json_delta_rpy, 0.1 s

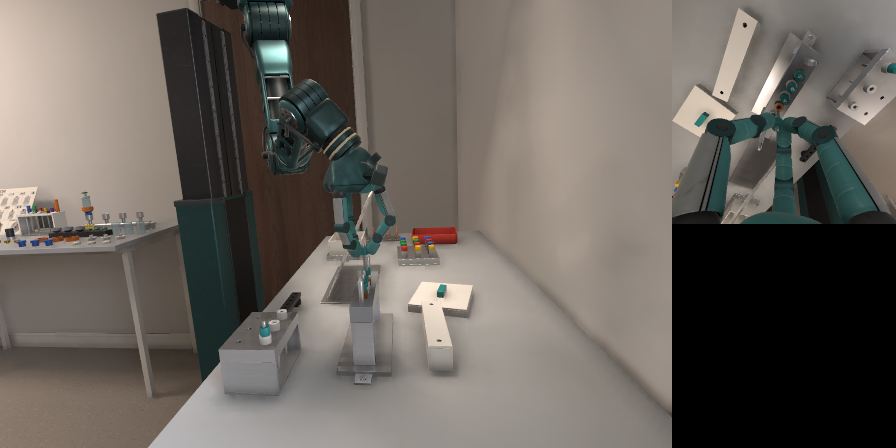R 341 -344 166, 0 0 -100, -100 -8 0, 6, tips 0 -21 151, 5 3 154, -6 3 153. Base. Camera 459 -938 317, -25 95 -18, 97 24 -7

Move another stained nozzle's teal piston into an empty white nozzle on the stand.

{"arm": {"position": {"x": -9.9, "y": -5.3, "z": 8.4}, "rotation": {"roll": -0.1, "pitch": 0.0, "yaw": -1.2}, "grip": 0.07}}
